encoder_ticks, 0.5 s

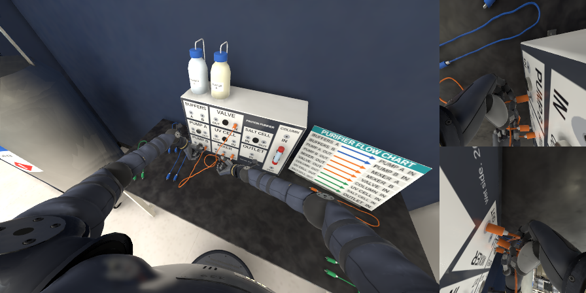R joints 50 3 -95 48 -17 6 -96, 605 149 100, 55 82 13, -3 18 -98, 0, tips 17 37 107, 19 52 108, 7 45 65, -10 43 57, -22 41 52. L joints 42 33 -48 52 84 -60 105, 630 237 92, 32 -87 -37, 9 -36 93, 0, tips 16 -36 107, 20 -52 108, 6 -45 65, -10 -42 57, -21 -41 52. Torso joints 877. Base. Head 14 49. Camera 124 19 766, 64 16 -75, 24 -97 0
2618,2087,965,2596,1859,2117,951,0,17,37,107,19,52,108,7,45,65,-10,43,57,-22,41,52,2527,2428,1497,2636,3005,1363,3246,0,16,-36,107,20,-52,108,6,-45,65,-10,-42,57,-21,-41,52,877,0,0,2048,2207,2605

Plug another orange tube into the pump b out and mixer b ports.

2616,2080,970,2576,1858,2130,949,0,18,42,104,20,47,105,7,45,64,-10,43,57,-21,41,51,2574,2375,1499,2536,3004,1351,3206,0,19,-45,102,21,-44,103,6,-45,63,-11,-43,56,-21,-42,51,878,0,0,2049,2205,2604
